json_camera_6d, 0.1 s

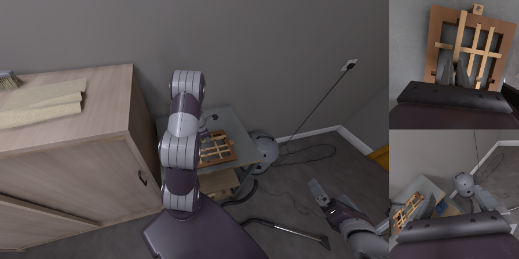R 444 208 472, 28 -35 89, 87 48 -9, 94. L 75 54 823, 34 55 76, 23 74 -63, 11. Base. Head 47 49. Camera 1510, 0 -65 -76
{"right": {"position": [0.444, 0.208, 0.472], "rotation": [0.394, -0.806, -0.442, 0.874, 0.477, -0.089], "gripper": 0.094}, "left": {"position": [0.075, 0.054, 0.823], "rotation": [0.910, -0.396, -0.122, 0.235, 0.736, -0.635], "gripper": 0.011}, "base": [0.000, 0.000, 0.000], "head": [0.821, 0.858]}

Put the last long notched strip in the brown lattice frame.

{"right": {"position": [0.444, 0.208, 0.472], "rotation": [0.394, -0.806, -0.442, 0.874, 0.477, -0.090], "gripper": 0.094}, "left": {"position": [0.075, 0.055, 0.824], "rotation": [0.911, -0.393, -0.125, 0.232, 0.738, -0.633], "gripper": 0.000}, "base": [0.000, 0.000, -0.001], "head": [0.821, 0.858]}
